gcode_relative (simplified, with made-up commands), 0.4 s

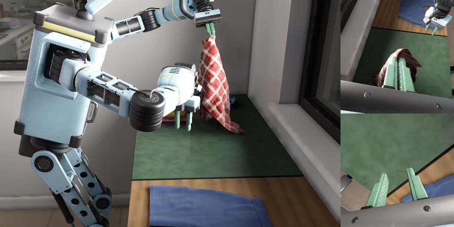R 425 -178 961, -1 0 -100, 86 -51 -1, 35. L 576 140 1237, 11 -73 -67, -98 1 -18, 2. Base. Camera 301 -1441 1533, 6 92 -38, 100 -6 0

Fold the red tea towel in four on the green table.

T2 G91 G1 X-31.5 Y-42.9 Z41.7 A-6.6 B4.1 C-0.9 S0.0
